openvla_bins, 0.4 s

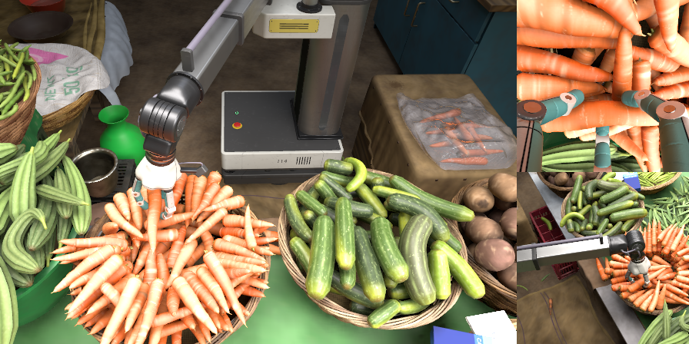R -237 73 889, -24 70 68, -33 60 -73, 45, tips 0 -34 148, 28 18 148, -20 11 151. Camera 991, 3 -68 -74

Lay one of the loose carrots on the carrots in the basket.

127 129 130 132 144 117 53 128 128 128 128 128 128 128 128 128
